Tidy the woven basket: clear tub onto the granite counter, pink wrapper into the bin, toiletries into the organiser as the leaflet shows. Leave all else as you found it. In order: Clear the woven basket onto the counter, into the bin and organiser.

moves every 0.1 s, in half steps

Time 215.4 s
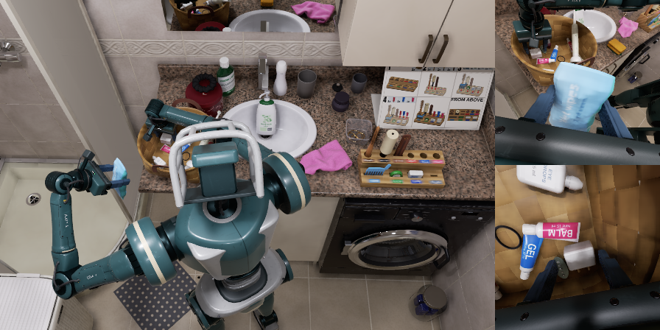C557 R415854511501598517404496527062e481794468 L393802434560562550564500423061e364816350

hold
hold
R500506498
R502510496502498500500
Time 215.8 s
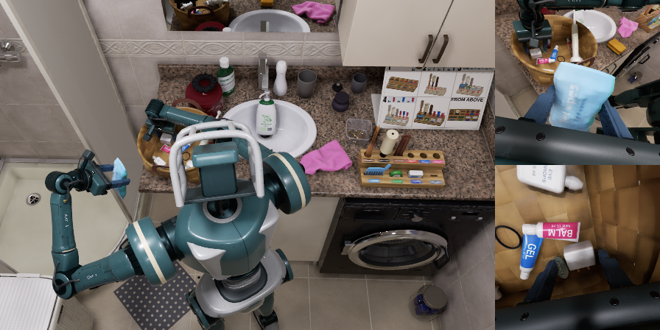C557 R415855511501598518404496527062e481795468 L393802434560562550564500423061e364816350

R504510496504498500500
R504508496506500499500
R506508499510500497500
R506506499515500496500
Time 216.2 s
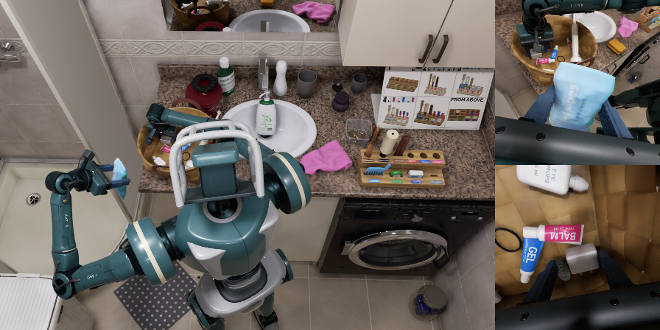C557 R416857510501597523403495526062e484797469 L393802434560562550564500423061e364816350

R506508497517502492500
R506508499515502490500
R502506498509500493500e495508491
hold
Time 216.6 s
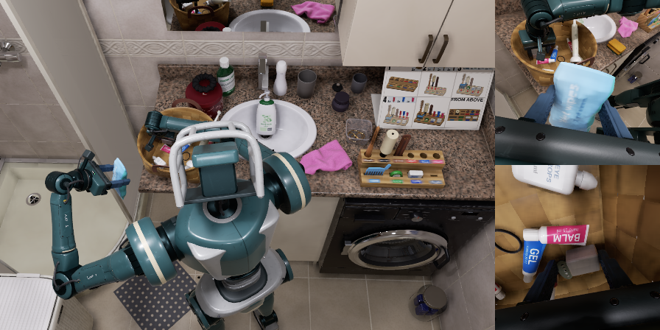C557 R417858510507594533403498526062e484799468 L393802434560562550564500423061e364817350

hold
hold
R500498500500500500495
hold
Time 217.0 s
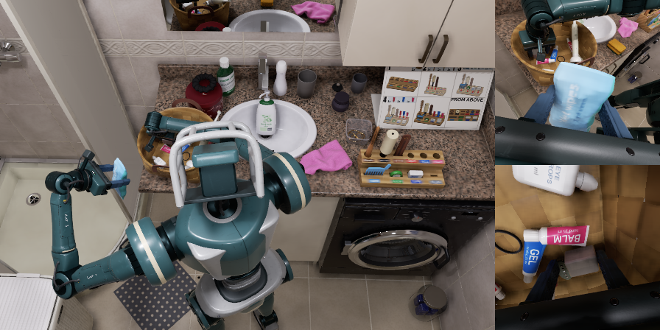C557 R417858510507594533403498526057e484799468 L393802434560562550564500423061e364817350

R500500500500500500495
hold
R500500500500500500495
hold
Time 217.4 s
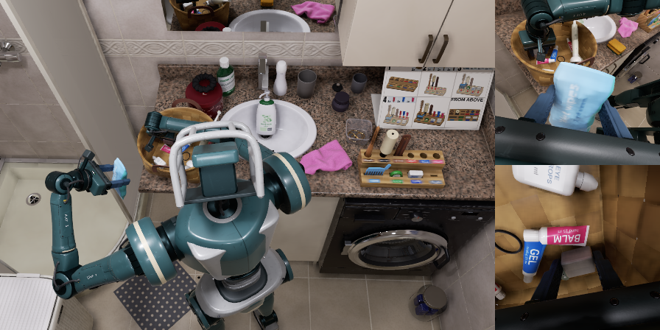C557 R417858510507594533403498526048e484799468 L393802434560562550564500423061e364817350

R500500500500500500495
hold
R500500500500500500495
hold
R502488500
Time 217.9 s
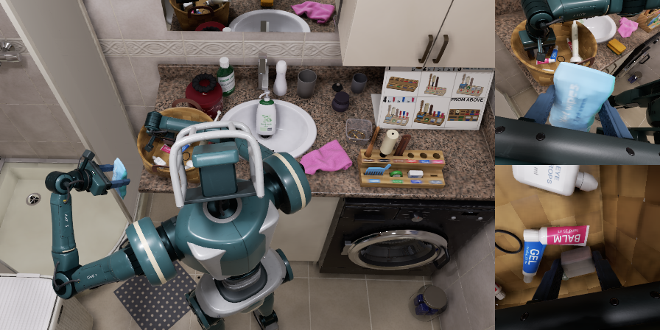C557 R417858510507594533403498526046e484799468 L393802434560562550564500423061e364817350

R502470500
R500446500
R500430498
R502416496
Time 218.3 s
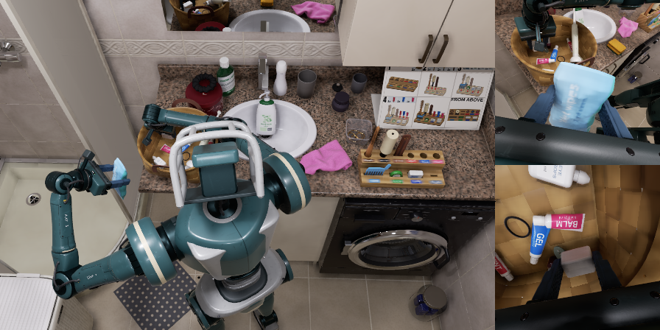C557 R417845510507594533403498526046e485795471 L393802434560562550564500423061e364817350

R502404496
R502402496500502502500e505462513
R509412495497508506500e509470513
R517436492494518513500e526488517
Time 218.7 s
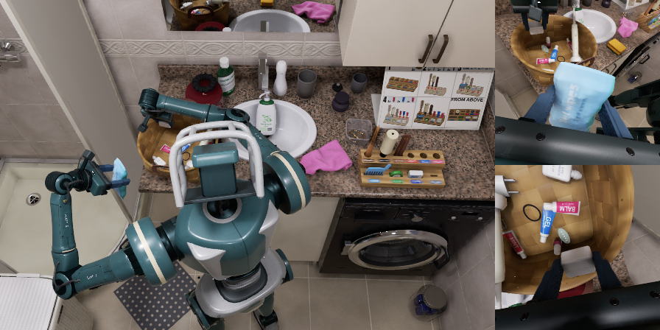C557 R418826509504595531405494530046e487787474 L393802434560562550564500423061e364817350

R526462487489530525500
R532478486486538531500
R532484484484540532500
R530484483486540533500
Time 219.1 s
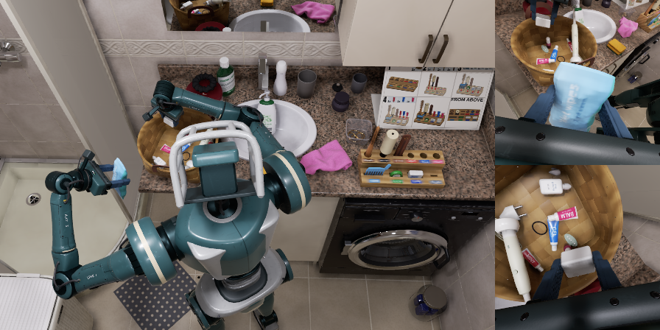C557 R425821505489597523420478556046e498791479 L393802434560562550564500423061e364816350

R532484486486538533500e566524518
R532484486484538532500e567522514
R532484486484540532500
R530484485486540533500
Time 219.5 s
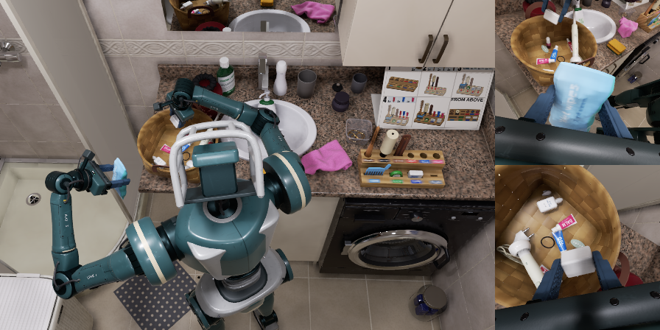C557 R431817502471594518447469579046e512798482 L393801434560562550564500423061e364816350

R532484486486540533500
R532482488484540532500
R532482488484540534500
R532482488486538533500
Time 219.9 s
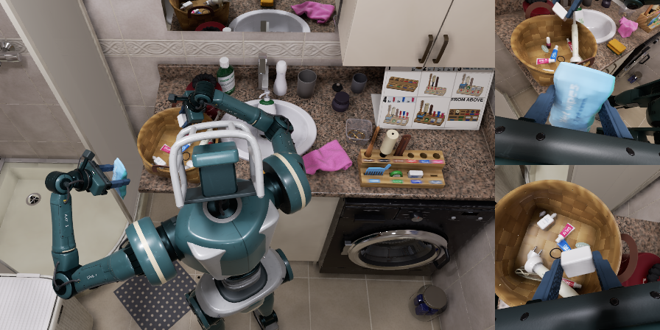C557 R438813499453586519482469593046e524806480 L393802434560562550564500423061e364816350

R531482490486538533500
R531480490486540533500e543540477
R533482490486540533500
R533482490486538533500
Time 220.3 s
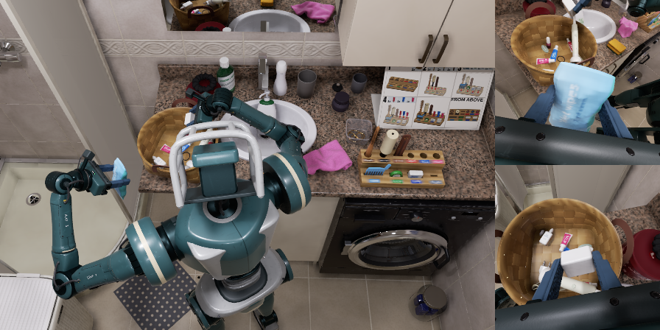C557 R445809497440575527517479596046e535814476 L393802434560562550564500423061e364816350

R533480490486538533500
R533480492486540533500
R535480492486540535500
R527486493489530527500
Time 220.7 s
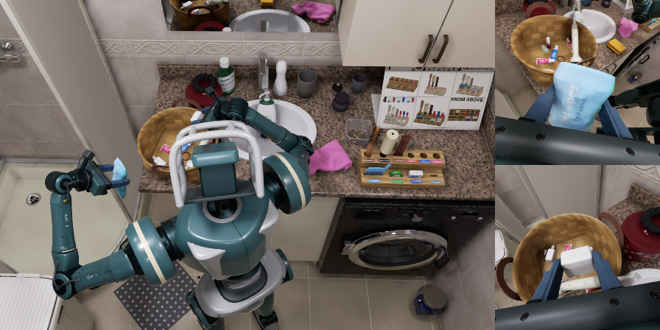C557 R453804495432562538547497588046e543821469 L393802434560562550564500423061e364816350

R513494495495514511500
R502498500498504502500
hold
hold
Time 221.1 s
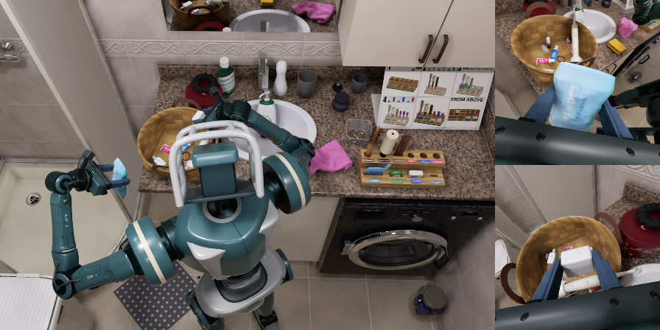C557 R454804495432561540550500586046e545823468 L393802434560562550564500423061e364816350

R543518511502508500500
R584534522502518502500e586518450
R603538528504522504500e603516431
R603538532504522502500e599506427
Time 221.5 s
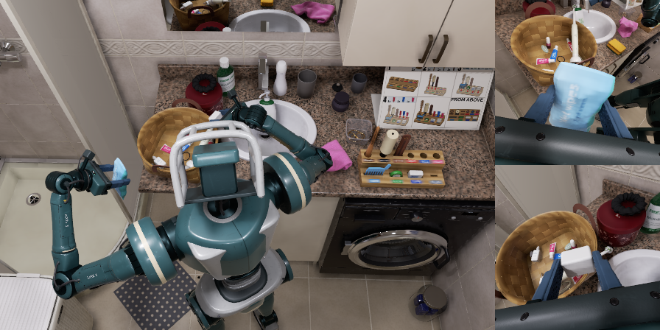C557 R471811500436559549561500579046e559825459 L394801434560562550564500423061e364816350

R603540532502522502500e592500420
R603538530502522502500e580500415
R606536524504522502500e567502407
R605534518504522502500
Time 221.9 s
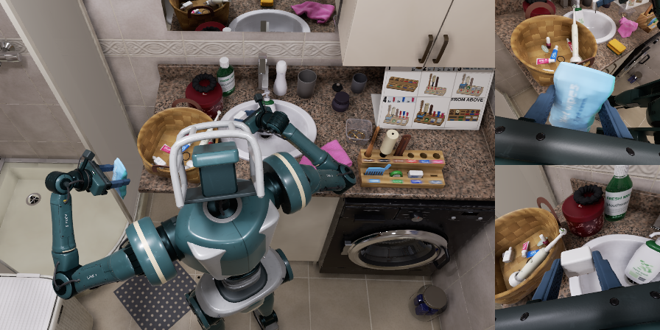C557 R494819506443557560572500569046e577825441 L393802434560562550564500423061e364816350

R607530515504522502500
R609526511504524502500
R612524503504524502500
R613520495506524503500
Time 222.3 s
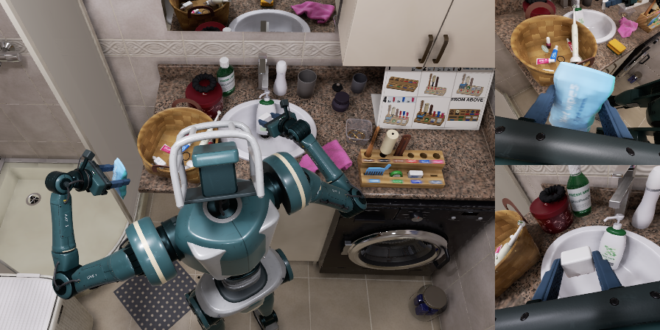C557 R518824508453554570583499556046e584827419 L393802434560562550564500423061e364816350

R614518489506526503500
R613516485506526503500
R611514479505526505500
R610514475505524505500
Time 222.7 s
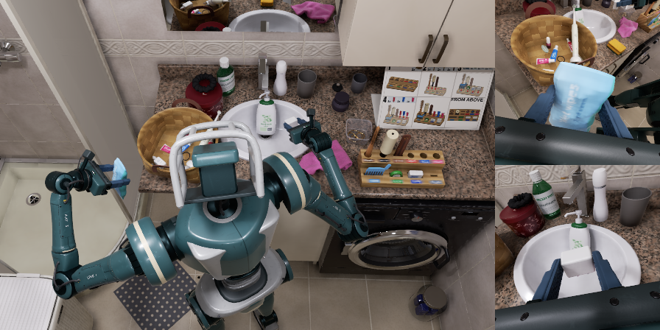C557 R542827504466549580592499540046e582828396 L393802434560562550564500423061e364816350

R606512468504524502500e482486413
R603508462506524503500e477482417
R596504455508524503500e472480416
R593502446510522501500e453490420
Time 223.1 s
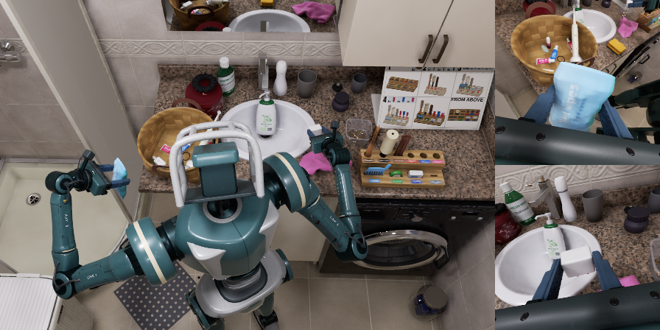C557 R564828495479545587597500523046e578824377 L393802434560562550564500423061e364817350

R588498438510520501500e432504428
R585496429510520501500e417516438
R581496425510520501500e422506443
R580494423510520501500
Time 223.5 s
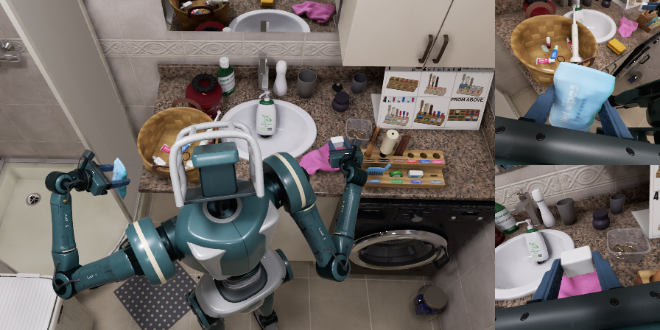C557 R583827480492538592600499509046e562825363 L393802434560562550564500423061e364817350

R581494425510522501500
R583494429510520501500
R588494438510518501500
R593496448508516501500
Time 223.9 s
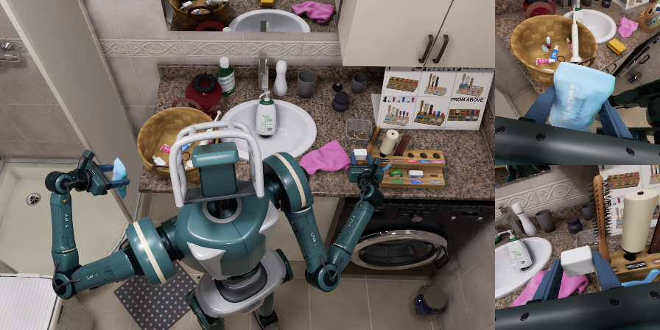C557 R602826465505532595600500494046e553822355 L393802434560562550564500423061e364817350

R597498463
R602498476
R609498484
R610500491500502498500
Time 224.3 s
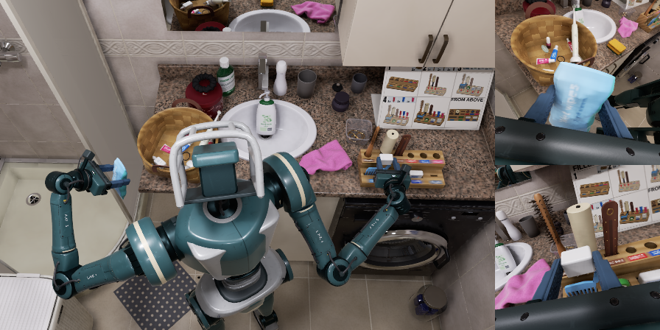C557 R624826460507531595600501492046e562821359 L393802434560562550564500423061e364817350

R611500495
R611500495
R611500495
R611500495
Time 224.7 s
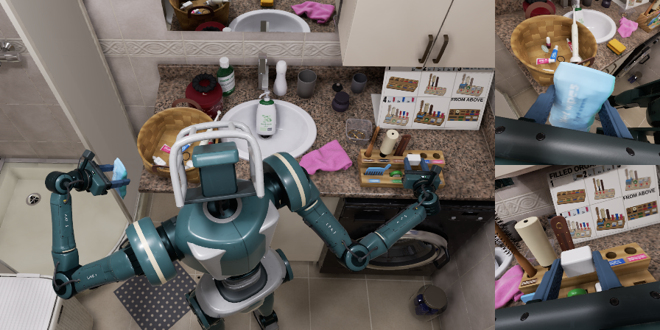C557 R648826459507530595600500492046e577818369 L393802434560562550564500423061e364817350

R612500493
R609500495
R597508497500502500500
R578516501
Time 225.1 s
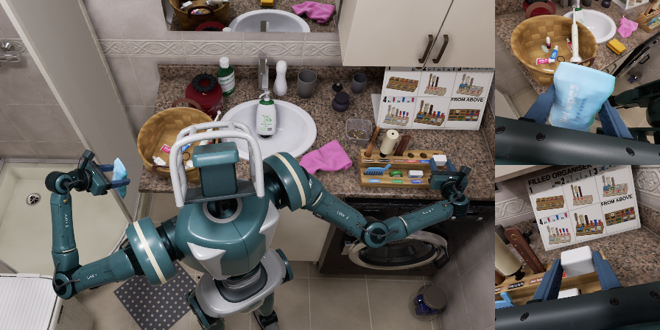C557 R670827458507530595600501492046e592810384 L393802434560562550564500423061e364817350

R545528507
R517534512
R503526506
R500510502
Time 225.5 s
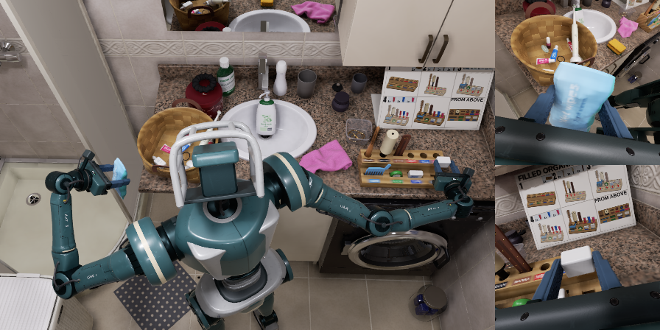C557 R674832460508530595600501492046e596808393 L393802434560562550564500423061e364817350

hold
hold
R500502500
R500510500e500514502 L500510500e500510500
R500526500e500530502 L500526500e500528500
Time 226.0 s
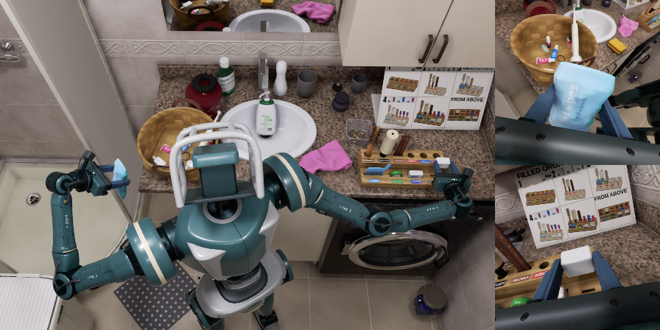C557 R674834460508531595600501492046e596809393 L393803434560562550564500423061e364817350

R500540500e500542502 L500542500e500540500
R500544500e500544502 L500544500e500544498
R500540500e500542498 L500540500e500542502
R500526500e500530498 L500526500e498528502
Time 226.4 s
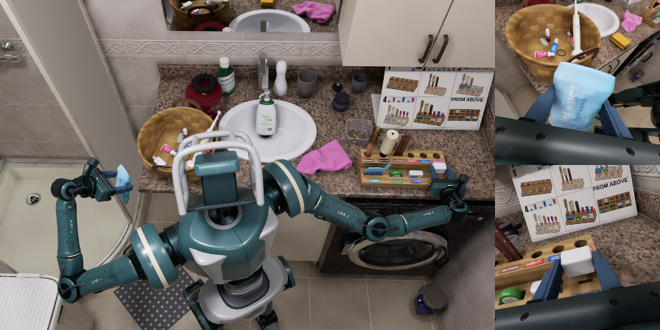C557 R674843460508531595600501492046e596818393 L393812434560562550564500423061e365826350

Le500510502
hold
hold
hold
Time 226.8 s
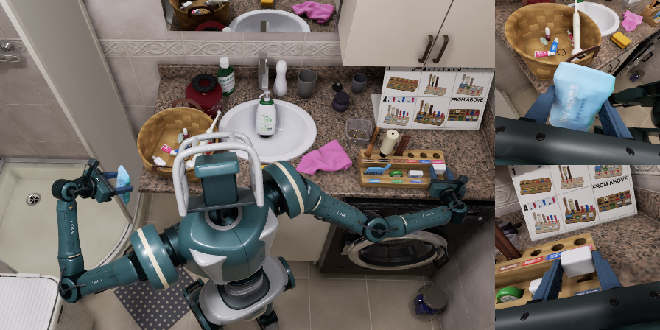C557 R674843460508531595600501492046e596819393 L393813434560562550564500423061e364828350

hold
R500502500
R500506500
R502510500498500500500
R502510500
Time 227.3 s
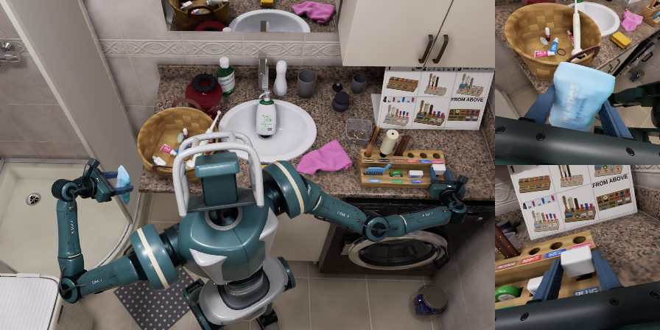C557 R674845460508531595600500492046e596819394 L393813434560562550564500423061e365828350

R502510500498500500500
R500512500
R500510500
R500510498
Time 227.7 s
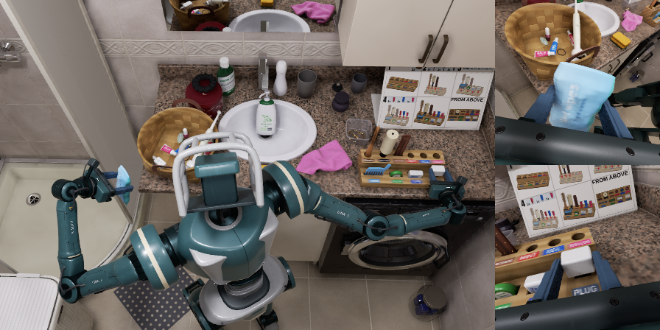C557 R674847460508532594600500492046e596819395 L393813434560562550564500423061e365828350

R500512500
R500512502
R500510500
R500510500
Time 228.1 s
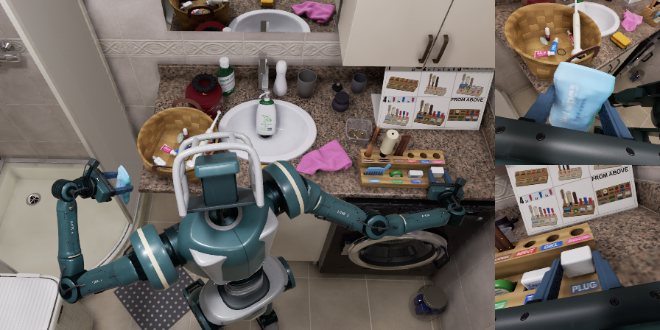C557 R674849460508532594600500492046e596820395 L393813434560562550564500423061e365828350

R502510500
R500510502
R500510502
R500500500
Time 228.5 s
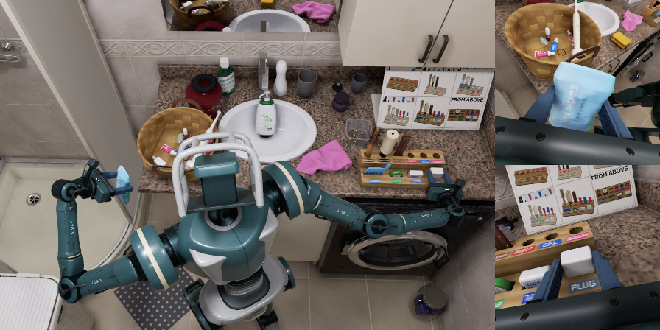C557 R674850460508531595600500492046e597820397 L393813434560562550564500423061e365828350

hold
hold
hold
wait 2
R500500500500500500511
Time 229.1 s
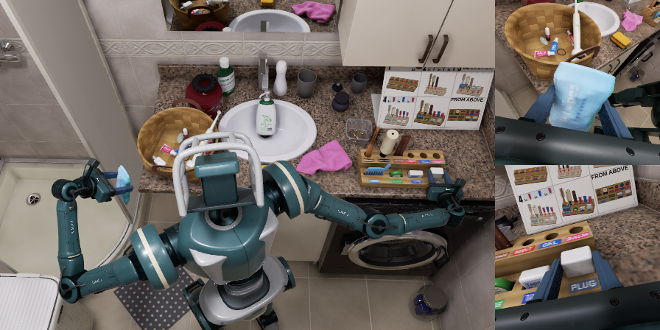C557 R674850460508532594600500492046e596820396 L393813434560562550564500423061e365828350

hold
hold
hold
hold
hold
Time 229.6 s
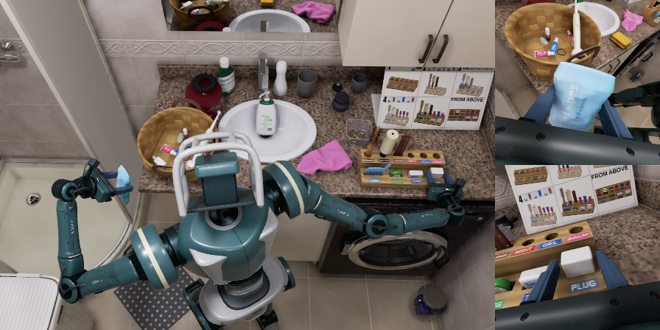C557 R674850460508532594600500492057e596820396 L393813434560562550564500423061e365828350

R500500496
R498490470
R491480437
R469472436
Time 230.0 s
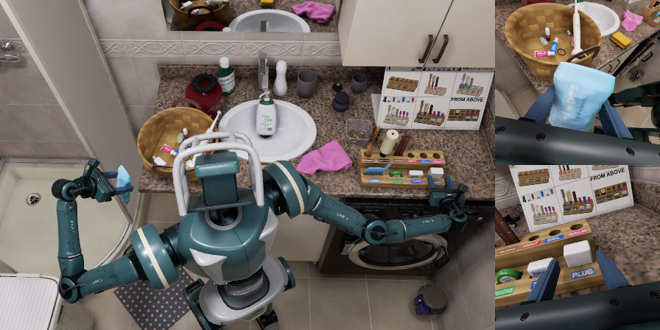C557 R673847451508532594600500491057e595820391 L393813434560562550564500423061e365828350

R444470459500500500500
R421468485
R405468499
R395468506e425532433
